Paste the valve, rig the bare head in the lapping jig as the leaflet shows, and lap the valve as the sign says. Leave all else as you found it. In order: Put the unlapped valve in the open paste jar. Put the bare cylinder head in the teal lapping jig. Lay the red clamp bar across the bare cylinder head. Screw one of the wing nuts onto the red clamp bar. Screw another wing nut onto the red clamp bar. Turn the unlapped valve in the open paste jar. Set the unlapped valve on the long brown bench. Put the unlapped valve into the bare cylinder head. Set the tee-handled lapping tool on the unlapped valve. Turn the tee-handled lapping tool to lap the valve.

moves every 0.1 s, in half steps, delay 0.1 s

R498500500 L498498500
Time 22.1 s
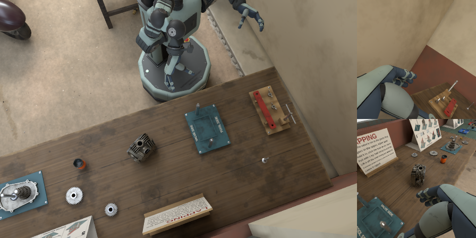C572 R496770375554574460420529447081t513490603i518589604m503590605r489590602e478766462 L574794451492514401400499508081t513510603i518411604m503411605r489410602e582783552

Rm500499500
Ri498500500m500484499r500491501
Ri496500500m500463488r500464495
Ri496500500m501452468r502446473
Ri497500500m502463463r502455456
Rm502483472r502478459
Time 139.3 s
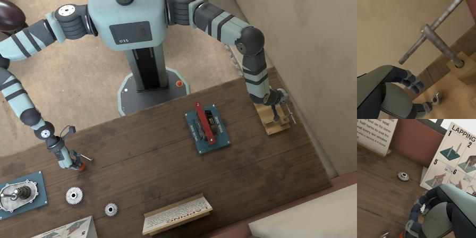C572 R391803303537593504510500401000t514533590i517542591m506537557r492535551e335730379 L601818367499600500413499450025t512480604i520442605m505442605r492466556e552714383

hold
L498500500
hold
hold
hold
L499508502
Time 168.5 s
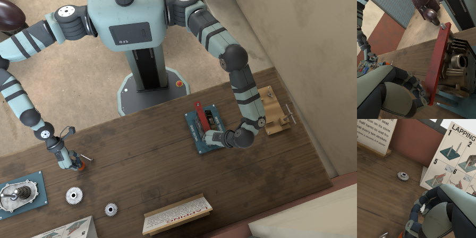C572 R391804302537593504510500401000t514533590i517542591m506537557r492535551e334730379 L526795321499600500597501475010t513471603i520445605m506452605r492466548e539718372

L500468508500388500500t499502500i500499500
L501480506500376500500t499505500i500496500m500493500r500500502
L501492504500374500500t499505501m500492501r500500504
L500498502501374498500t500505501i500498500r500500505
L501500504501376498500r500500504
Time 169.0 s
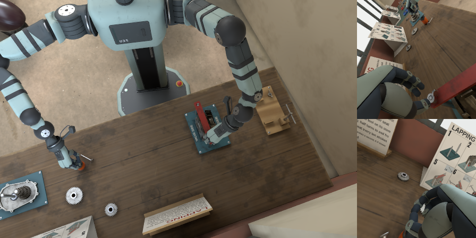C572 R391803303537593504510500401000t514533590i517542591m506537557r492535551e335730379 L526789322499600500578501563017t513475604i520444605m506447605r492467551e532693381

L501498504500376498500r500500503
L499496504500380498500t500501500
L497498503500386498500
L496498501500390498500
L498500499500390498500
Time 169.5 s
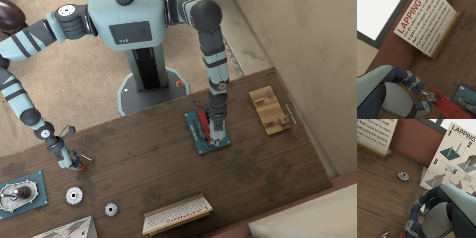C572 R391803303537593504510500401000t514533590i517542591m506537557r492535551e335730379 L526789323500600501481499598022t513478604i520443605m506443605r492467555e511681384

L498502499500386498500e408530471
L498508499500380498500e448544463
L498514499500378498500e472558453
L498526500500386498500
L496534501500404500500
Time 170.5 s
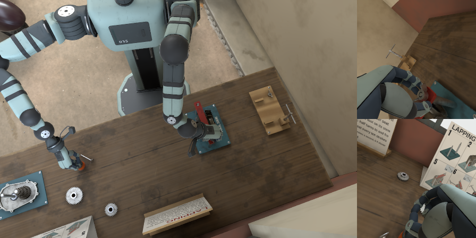C572 R391803303537593504510500401000t514533590i517542591m506537557r492535551e334730379 L525796322500600500401500484022t513478604i520443605m506443605r492467555e492700369

hold
hold
L502500501500528502500t500498500i500502500m500502500
L503500503500560502500t500495500i500505500m500505500
L505500505500592500500i500505500m500505500
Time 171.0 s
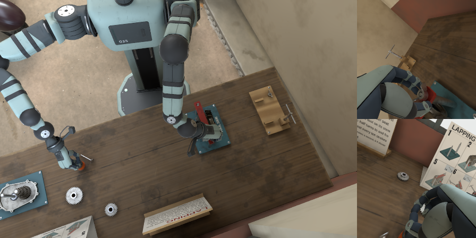C572 R391803302537593504510500401000t514533590i517542591m506537557r492535551e335730379 L525796322500600500400500491022t513478604i520443605m506444605r492467555e492699370

L505498505500610500500t500496500m500506500
L503500503500620502500t500496500i500500499m500506500
L500500502499620502500t499500500m500506500
L500500502499614502500t500498499i500505499m500501499
L500500502499608502500t500492497i499509498m499504497r500499499
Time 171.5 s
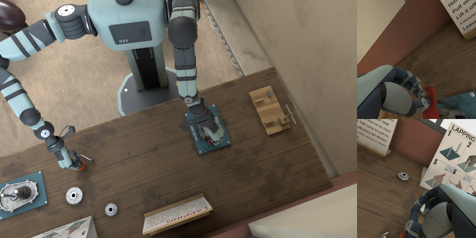C572 R391803303537593504510500401000t514533590i517542591m506537557r492535551e335730379 L525796323501600501435500576014t513473605i520444605m506450606r492467555e500688377

L500500502500606502500t501485495i499512498m499506496r500500497
L500500502500608502500t501483494i499511497m499508496
L500498502499612502500t502485495m500506497r500500498
L498498500499620502500t502489496i499508497m500503499r500500498
L498498500498624500500t502491497m500502499r500500498
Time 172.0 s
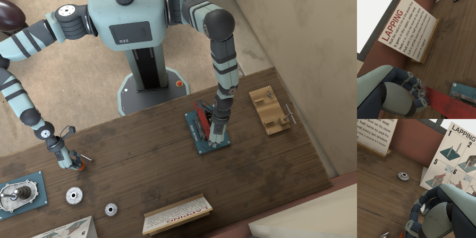C572 R392803303537593504510500401000t514533590i517542591m506537557r492535551e334730379 L526796323500600500524500597007t512471604i520447606m505454604r492466552e526689381

L496498501498626500500r500500498
L497498503500624500500t502488496r500500498
L497498503500620502500t502486495i498509497m500503499r500500498
L497498503500610502500t502485495i498510497r500499498
L499498504500590500500
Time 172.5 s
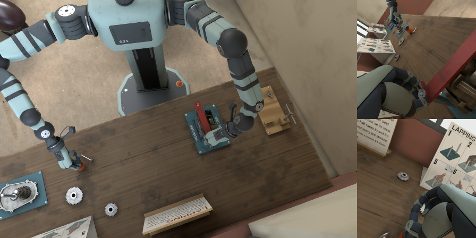C572 R391803302537593504510500401000t514533590i517542591m506537557r492535551e334730379 L526796321499600500599501512008t513471604i520447605m505454604r492466549e537711373

L501494504500566500500t501490497i499506498m500502499
L501484506500530500500t500498499i500502499m500501499r500501501
L501474506500488500500t500501500i500500499m500500499
L498462509500436500500t500502500m500500499
L498464509500398500500t499502500i500500499m500499500
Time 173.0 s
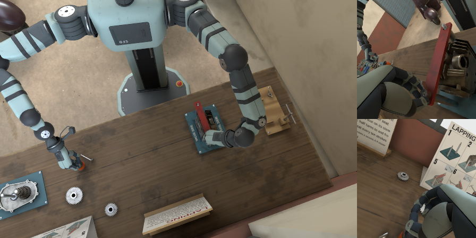C572 R391803302537593504510500401000t514533590i517542591m506537557r492535551e334730379 L526793321499600500599501484008t513470604i520446605m505453604r492466549e538712373

L501474506500378498500t499504501i500498501m500496501r500500501
L503488503501374498500t500506501i500495501m500491502r500500503
L503494503502374500500i500497500m500491501r500500504
L501498504500374498500t500504500i500499500r500500504
L501498504500376498500m500497500r500500503
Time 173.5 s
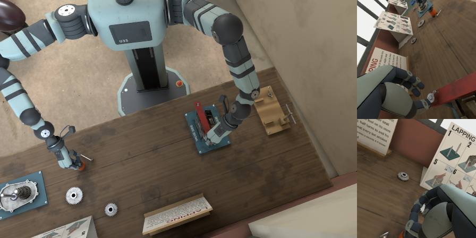C572 R391803303537593504510500401000t514533590i517542591m506537557r492535551e335730379 L526789322499600501569500572019t513476605i520443605m505446605r492467552e530691381

L499498504500378498500
L499498502500384498500t500501500r500500501
L497498503499388496500
L496500501500390498500r500500501
L498502499500388498500e406524478
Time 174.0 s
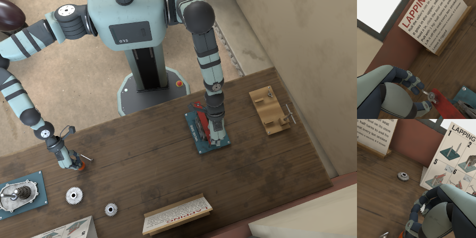C572 R391803303537593504510500401000t514533590i517542591m506537557r492535551e335730379 L525789323500600501461499592022t513478604i520443605m505443605r492467555e500682382

L500506498500384498500e443536469
L500510498500378498500e473550457
L498520500500382498500e491564449
L496532501500394500500
L496532501500422500500
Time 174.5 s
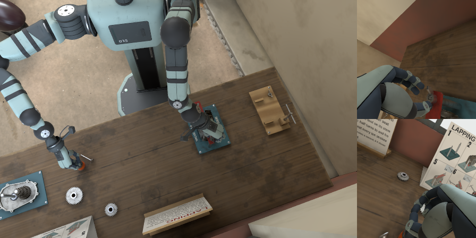C572 R391803303537593504510500401000t514533590i517542591m506537557r492535551e335730379 L525792323501600500401501514022t513478604i520443605m505443605r492467556e493694372

L498522500500456500500t500499500i500501500
L501512504500500500500t500496500i500505500m500503500
L501504506500542500500t500495500i500506500m500504500
L503500505500580502500i500506500m500504500
L503498505500606502500t500496500i500501499m500504500
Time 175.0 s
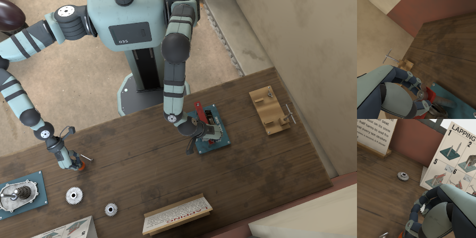C572 R391803303537593504510500401000t514533590i517542591m506537557r492535551e334730379 L525796322501600500400501500017t513475604i520446606m505445605r492467556e493698370

L503500503500618502500t500496500i500501499m500504500
L500500502499622502500t500501500m500504500
L500500500499616502500m500504501
L500500502499610502500t500498500m501500500
L500500502500606502500t501491498i499505499m500502499r500499499
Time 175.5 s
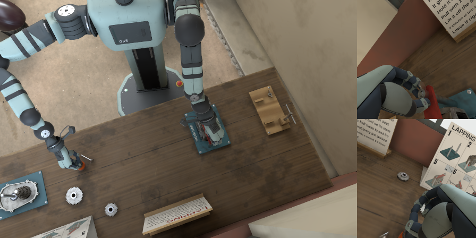C572 R391803303537593504510500401000t514533590i517542591m506537557r492535551e335730379 L525796323500600501446500584014t513474605i520445606m505450606r492467556e505687378

L500500502499608502500t501484495i499508498m500505497r500500497
L499500502499610502500t501482494i499510497m499508496
L498500500498616500500t501489496i499507498m500505497r500500498
L498500499500622500500i499507498m500504498r500500498
L498498499500626502500t502489496i499507498m500503499r500500498
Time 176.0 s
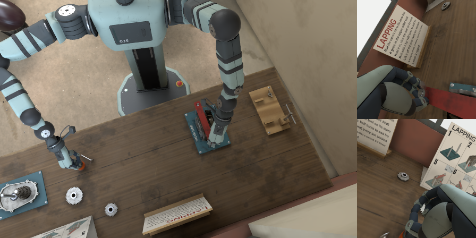C572 R392803303537593504510500401000t514533590i517542591m506537557r492535551e334730379 L526796322500600500538500592008t512470604i520447605m505453604r492466553e530690382

L496498501500626502500m500502499r500500498
L497498503498622500500t501486496i499508498m500503499r500500498
L497498503498614500500t501485494i499509497r500500498
L497498505500596500500t501484494m500504498r500500498
L499498504502576500500t500489496i499507498m500502499
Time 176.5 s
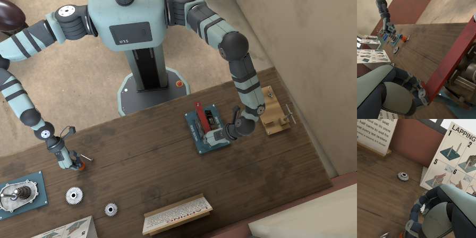C572 R391803302537593504510500401000t514533590i517542591m506537557r492535551e334730379 L526796321500600499600500509008t513470604i520447605m505453604r492466550e537709374

L501488506502540500500t500496499i499502499m500501499r500499500
L501476506500502500500t500501500i500499500m500499500r500500501
L499466506500452500500
L500462508500408500500t500502500i500500499
L500472508500382498500t500503500i500499500m500497500r500500501
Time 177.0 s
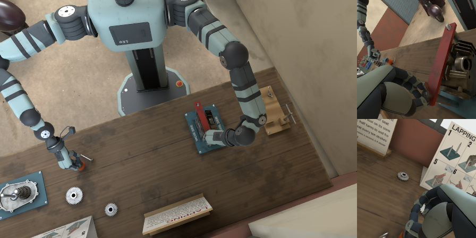C572 R391803302537593504510500401000t514533590i517542591m506537557r492535551e334730380 L526793321499600500599501488009t513471604i520446605m505452604r492466550e538713373

L501484506500374498500t500507500i500495500m500492500r500500503
L500494502500374498500m500492501r500500504
L500498502500376498500i500498500m500494501r500500504
L501498504500376498500i500501500m500497501r500500503
L499498504500376498500
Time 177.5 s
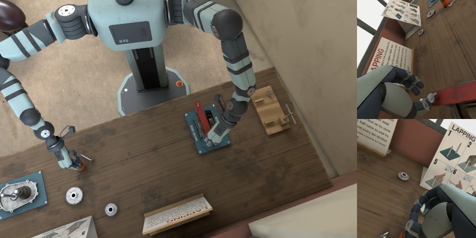C572 R391803303537593504510500401000t514533590i517542591m506537557r492535551e335730379 L526789322500600501557500582022t513477604i520441605m505445605r492466553e529689383

L499498504500382498500
L497498503500388498500
L498498500498390499500
L498500499498390499500
L498504499500388498500
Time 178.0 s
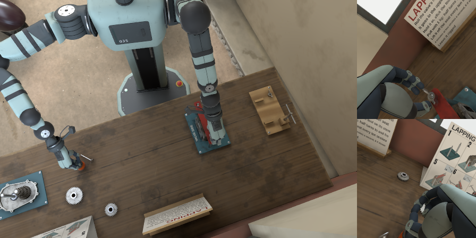C572 R391803303537593504510500401000t514533590i517542591m506537557r492535551e335730379 L526789323500600500449500586022t513478604i520443605m505443605r492466555e499683382

L498510499500384498500e455546462
L498518499500382500500e482558451
L498528500500388500500e489572445
L496534501502410500500
L496528501500442500500
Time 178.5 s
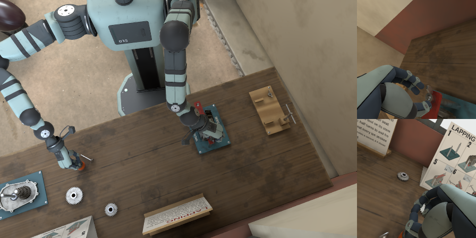C572 R391803303537593504510500401000t514533590i517542591m506537557r492535551e335730379 L525793323501600500400501504022t513478604i520443605m505443605r492466555e492697371

L499516502500472500500
L499506504500490500500
L501500504
hold
hold
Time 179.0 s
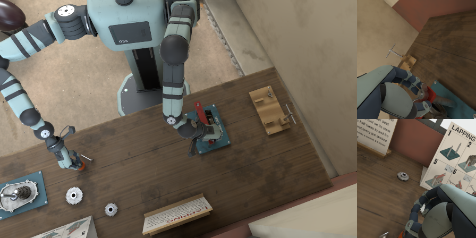C572 R391803303537593504510500401000t514533590i517542591m506537557r492535551e334730379 L525796323501600500401501484022t513478604i520443605m505443605r492466555e492700369

hold
L503500503500528500500m500501500
L503500505500560502500t500497500i500504500m500504500
L503498505500590502500t500496500m500505500
L503498505499612502500i500502500m500505500
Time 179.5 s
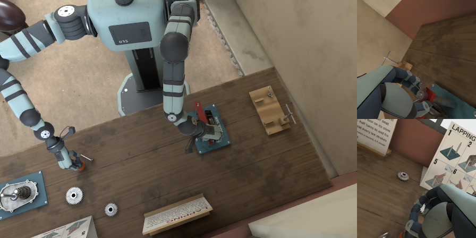C572 R391804302537593504510500401000t514533590i517542591m506537557r492535551e335730379 L525796322500600501400500504021t513477604i520444605m505444605r492466555e492697370

L503498505499620502500t500497501i500499500m500505500
L502500501499620502500t500497501m500505500
L502500500500614500500t500501500m500505500
L500500502500608500500t500497499i500505499m500501499
L500502502499606502500t500491497i499508498m500503498r500500499
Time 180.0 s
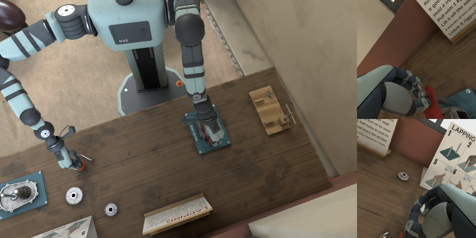C572 R391803303537593504510500401000t514533590i517542591m506537557r492535551e335730379 L525796323501600501451500587015t514474605i520442606m505451606r492466555e505687378

L500500502499608502500t500484494i499511497m500505496r500500497
L500500502500612502500t500484494m500507496
L500500502500618502500i499511497
L498498500499624502500t500486495m499507497r500500498
L498498500499626502500r500500498
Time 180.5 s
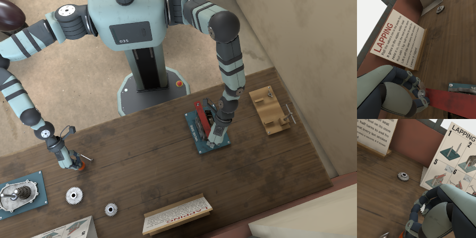C572 R392803303537593504510500401000t514533590i517542591m506537557r492535551e334730379 L526796322500600501544499590011t514471604i520444605m506451604r492466552e529691381

L499498502498624500500i499507498r500500498
L497498503500620500500
L497498503500610500500t501486495i499507498m500503499r500500498
L499498504500592500500
L499496506500566500500t499490497i500506498m500501500
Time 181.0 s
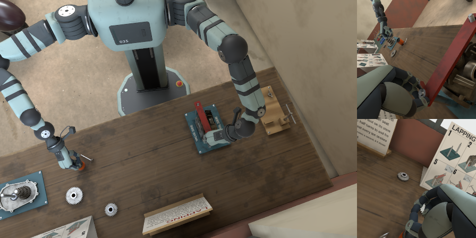C572 R391803302537593504510500401000t514533590i517542591m506537557r492535551e334730379 L526796321500600500600500504008t514471604i519445605m505455603r492466550e537711373

L502486508t499498499i500503499m500499500r500500501
L500474508502488500500t498501500i501502499
L498462509502436500500t499502500m500498500
L498464509500398500500i500499500
L501474506500380498500t500504500i500497500m500495500r500500501
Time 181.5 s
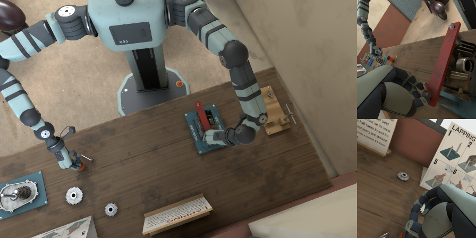C572 R392803303537593504510500401000t514533590i517542591m506537557r492535551e334730380 L526792322499600500600501493009t514471603i519445605m505454603r492466550e538712373

L501488504500376498500t499506500i500496500m500491501r500500503
L500496502500374498500t499506501i501498501m501491502r500500504
L503498503500374498500i501500501r500500504
L501498504500376498500i500502500m501497501
L499498504500378498500r500500502
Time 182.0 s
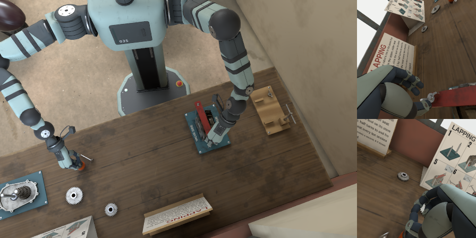C572 R391803303537593504510500401000t514533590i517542591m506537557r492535551e335730379 L526789323500600500541500591022t513478604i520442606m505444605r492466554e523685384

L497498503500384498500m500499500
L496498501500388498500
L498500499500392498500
L498502500500392498500
L498506500500386498500e441534471
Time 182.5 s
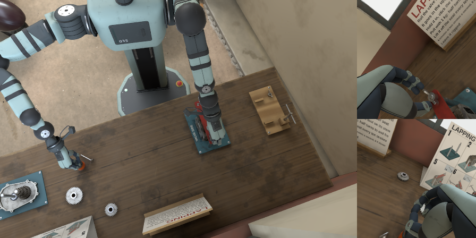C572 R391803303537593504510500401000t514533590i517542591m506537557r492535551e335730379 L525789323500600501453499588022t513478605i519443605m505443605r492466556e501682382

L498510499500380498500e476548461
L498520499500382500500e496562450
L496532499500392500500e495574446
L496532501500420500500
L499524502500452500500
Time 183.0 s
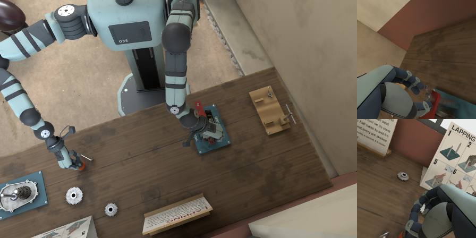C572 R391803303537593504510500401000t514533590i517542591m506537557r492535551e335730379 L525793322500600500400500507023t513478605i519443605m505443605r492466556e494694372

L499512504500478500500
hold
hold
L502500501
hold
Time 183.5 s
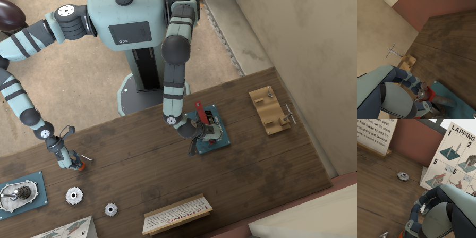C572 R391803303537593504510500401000t514533590i517542591m506537557r492535551e334730379 L524796323500600500401500484023t513478605i519443605m505443605r492466556e493700369

hold
Lt500497500i500502500m500502500
Lt500495500i500504500m500505500
Lt500495500i500504500
Lt500495500i500505500m500505500
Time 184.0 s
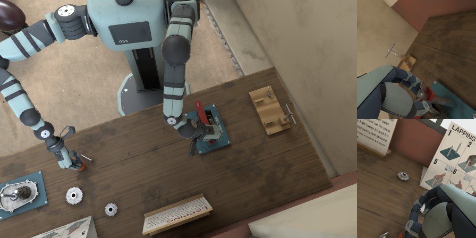C572 R391803303537593504510500401000t514533590i517542591m506537557r492535551e335730379 L525796322500600500401500484017t513475605i520445605m505446605r492466556e493700368

Lt500495500i501500500m500503500
Lt500495500i500499500m500499500
Lt500499500i500501500m500501500
Lt502482493i498511497m499510496r500500499
Lt504468482i497520492m499519490r500500497
